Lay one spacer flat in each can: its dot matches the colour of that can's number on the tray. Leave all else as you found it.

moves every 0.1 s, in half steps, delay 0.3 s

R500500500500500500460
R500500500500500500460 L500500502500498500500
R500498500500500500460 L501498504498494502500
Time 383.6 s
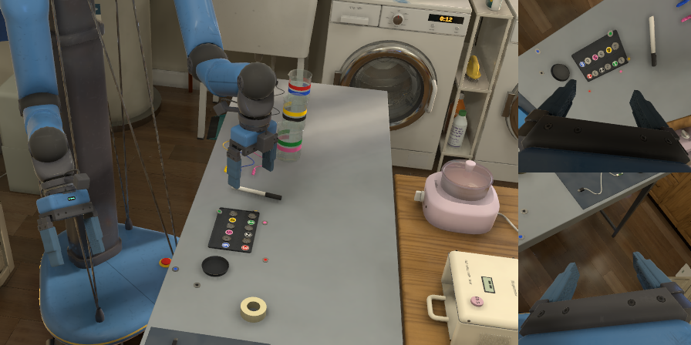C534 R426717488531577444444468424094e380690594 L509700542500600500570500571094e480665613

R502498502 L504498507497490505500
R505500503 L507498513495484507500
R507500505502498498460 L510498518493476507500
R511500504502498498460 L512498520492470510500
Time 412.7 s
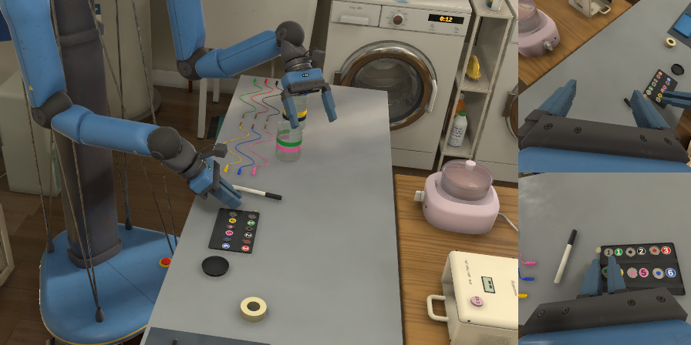C534 R505729557574568505504503400015e389690590 L548693594530569434409500459094e467689665

R508520498
R500514500
R500508500
R500504500
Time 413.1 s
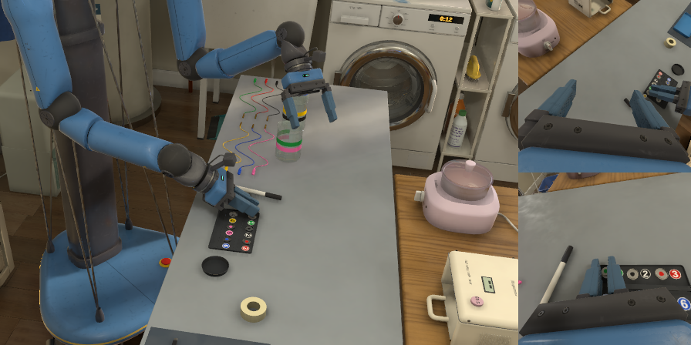C534 R514733556582557504505500400015e394689587 L548693594530569434409500459094e467689665

hold
hold
hold
R500500500500500500509
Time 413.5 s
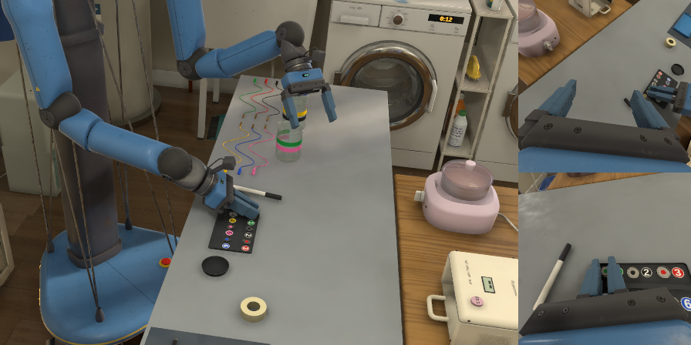C534 R514735556582557504505500400015e394689587 L548693594530569434409500459094e467689665

hold
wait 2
R500494500
R500486502500498500500
R498484502498492500500
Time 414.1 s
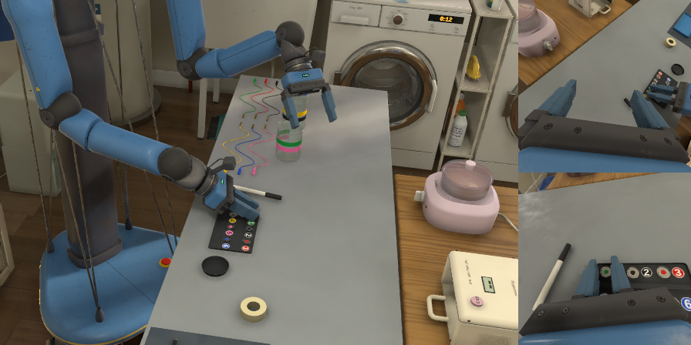C534 R514735556582557504505500400024e394689587 L548693594530569434409500459094e467689665

R501486504496484503500
R501490506497478505500
R502492508495472505500
R502494508495466505500
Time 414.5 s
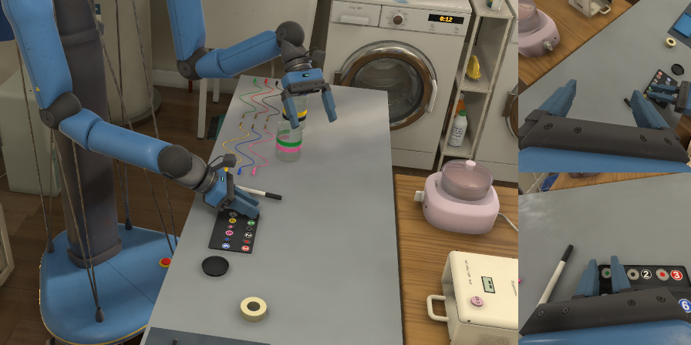C534 R514732556581558507509499400024e395689587 L548693594530569434409500459094e467689665

R504496507495466505500
R502498508495466505500
R500498508495466505500
R500498508493468505500
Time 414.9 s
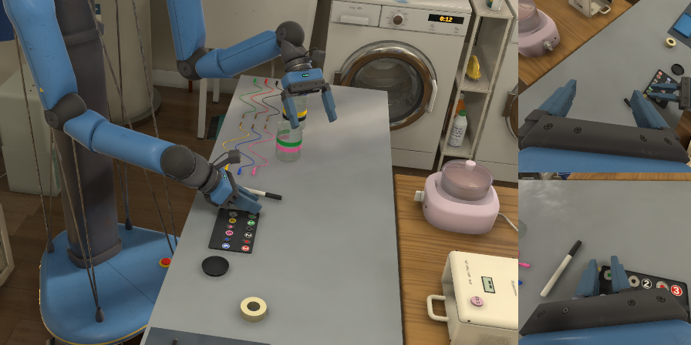C534 R514731558577561521529496404024e399688584 L548693594530569434409500459094e467689665

R502500510493468505500
R502502510495466507500
R500502508495466507500
R499500506493466505500
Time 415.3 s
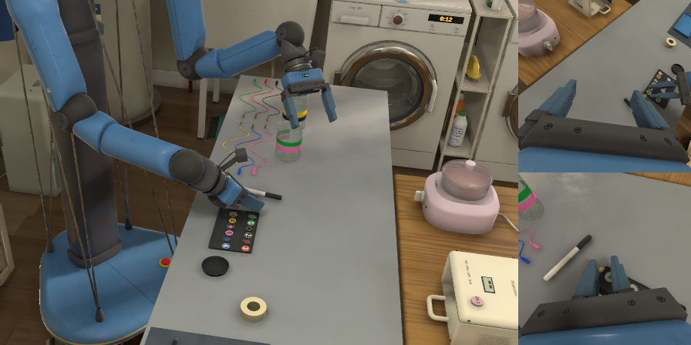C534 R515730560565566538555493417024e409684577 L548693594530569434409500459094e467689665

R500500508493466505500
R500502508493468507500
R500504508493468507500
R500504508495466505500
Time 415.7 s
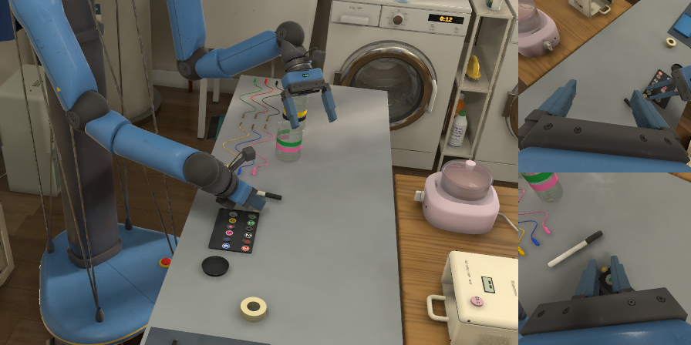C534 R515731561553570549573493432024e415681573 L548693594530569434409500459094e467690665

R499502506495466505500
R499502504495470505500
R499502504495476505500
R499504504497484505500
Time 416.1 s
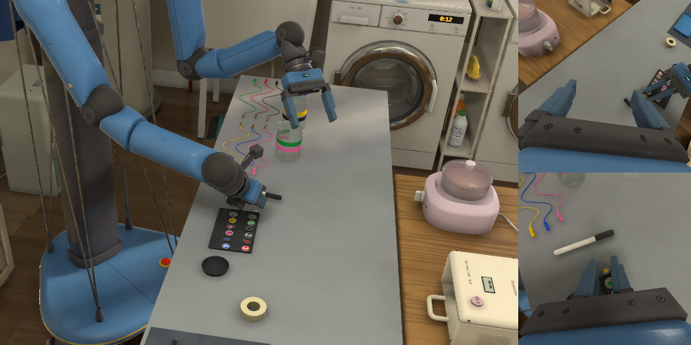C534 R515732563535574557588494453024e425674569 L548693594530569434409500459094e467689665

R501504504498490502500
hold
hold
R498500498
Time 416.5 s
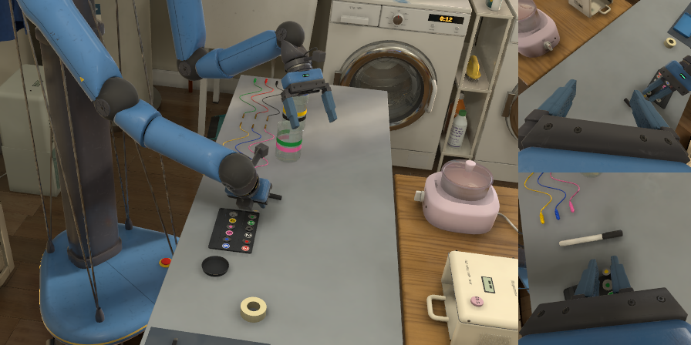C534 R515733564521577560596496472024e434667565 L548693594530569434409500459094e467689665

hold
R500500500
R500504500
R500512500
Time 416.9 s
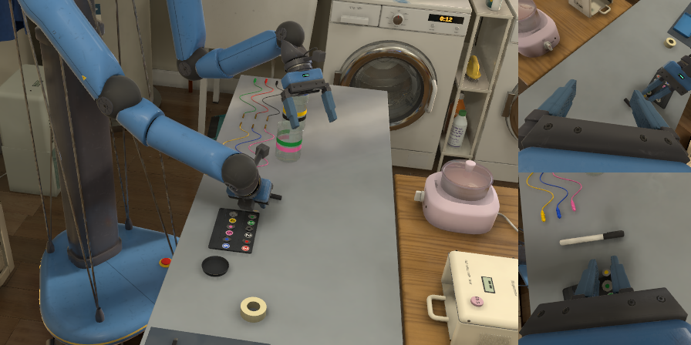C534 R515733564520577560596496473024e434667565 L548693594530569434409500459094e467689665

R500514500
R500512500
R500508500
hold
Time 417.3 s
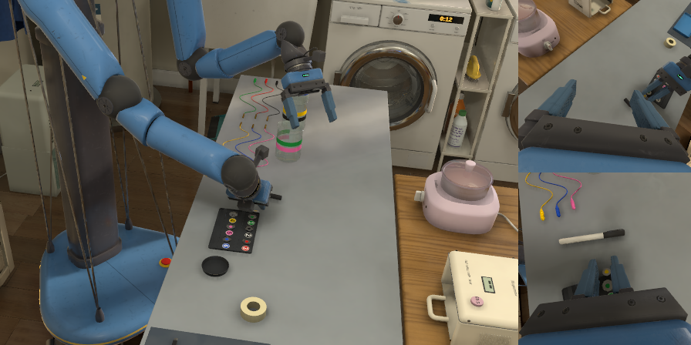C534 R515734564520577560596496473024e435666565 L548693594530569434409500459094e467689665

hold
R498500500500500500489
hold
R500500500
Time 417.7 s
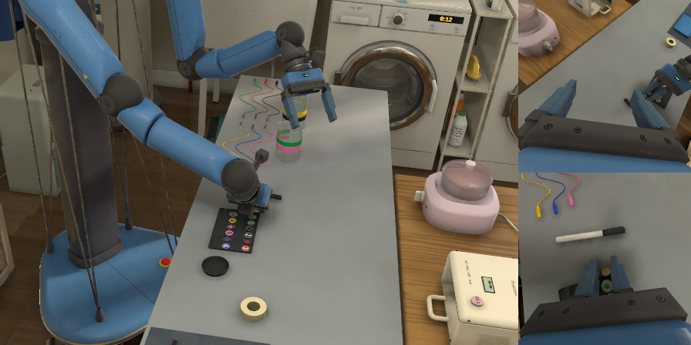C534 R515736564520577560596496473024e436665565 L548693594530569434409500459094e467689665

hold
hold
hold
R500490500500500500497
R498480498502504500500
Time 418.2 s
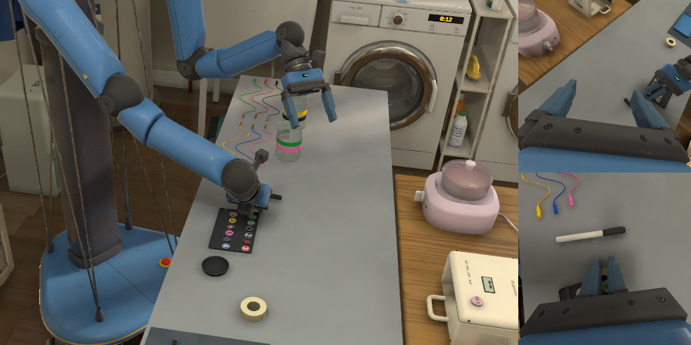C534 R515736564520577560596496473015e436665565 L548693594530569434409500459094e467689665

R493478497505512497500
R489480496507518496500
R483484495511526494500
R480486492515532491500
R480492490515532491500
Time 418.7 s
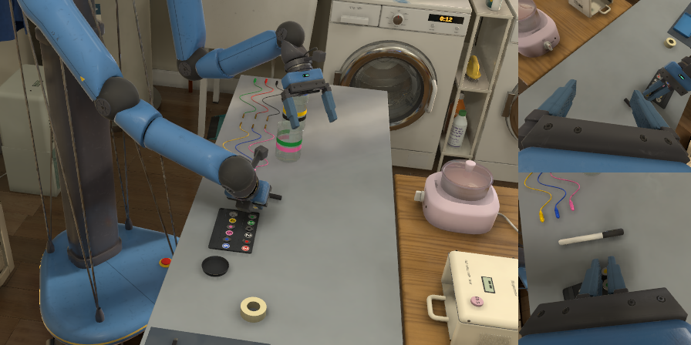C534 R514733564524576561595496468015e432669566 L548693594530569434409500459094e467689665

R482494489515532491500
R480496492515534491500
R480498492515534491500
R480502490515534491500
